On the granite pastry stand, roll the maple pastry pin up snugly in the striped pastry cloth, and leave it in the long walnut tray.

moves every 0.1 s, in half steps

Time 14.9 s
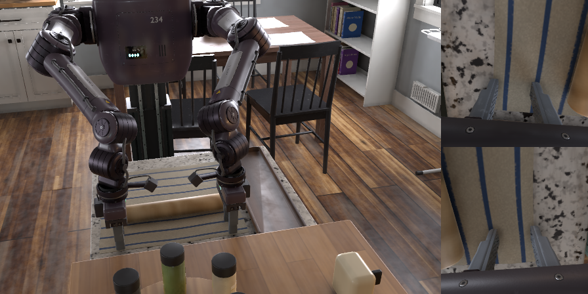C528 R440679469500600500521500402040e399579526 L506679483500600500478500598040e520579552

hold
L499498504
hold
hold
R495502505 L497502504
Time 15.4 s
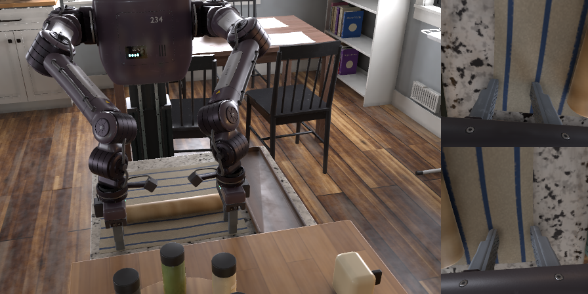C528 R440679469500600500521500402040e399579526 L506679483500600500478500598040e520579552

R495504507
R495504505 L497502506
R497504504 L499504504
R499506504 L499506504
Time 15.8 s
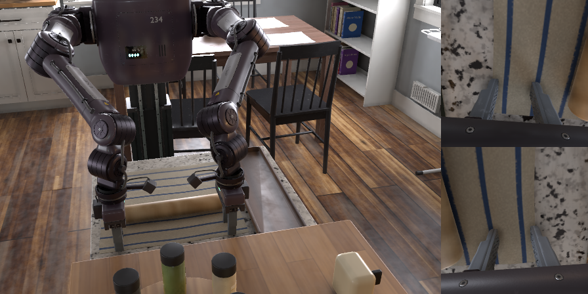C528 R440680469501600500521500402040e398580526 L506680483500600500478500598040e519580552

R499506506 L499506504
R499508506 L499508504
R499508504500500500490 L499508504500500500490
R499508506502500502490 L499508506500500500490
